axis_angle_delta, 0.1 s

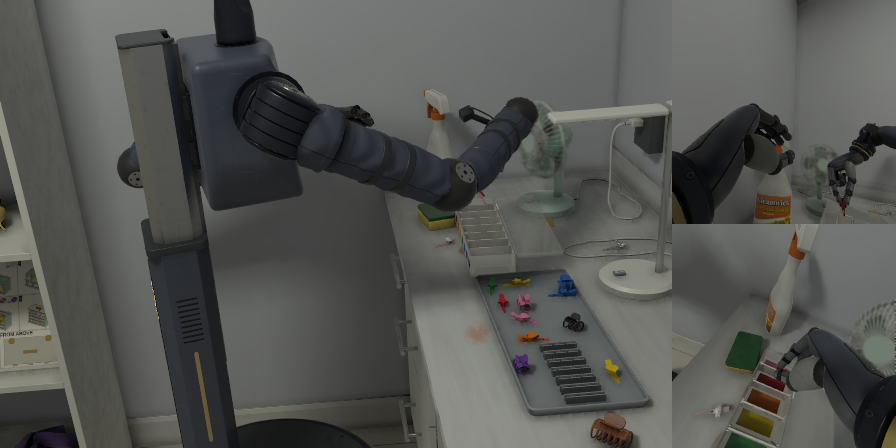R 556 103 106, -29 10 -95, 30 95 0, 0, tips 16 40 125, 16 57 126, 6 44 67, -10 41 60, -21 40 54. L 354 242 231, 89 -43 -13, -32 -40 -86, 15, tips 15 -32 124, 21 -62 125, 4 -62 125, -13 -62 121, -28 -64 109. Base. Camera -164 -1438 753, 23 89 -39, 96 -28 -8

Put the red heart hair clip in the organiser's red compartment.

right position: 0.0 -0.1 -0.2; thumb: 0.0 0.4 -0.1; index: 0.0 -0.5 -0.1; middle: 0.0 0.0 0.0; ring: 0.0 0.0 0.0; little: 0.0 0.0 0.0
left position: 0.0 0.0 0.0; gripper: 1.5; thumb: 0.1 0.0 0.0; middle: 0.0 0.0 0.0; little: 0.0 0.0 0.0
base: 0.0 0.0 0.0
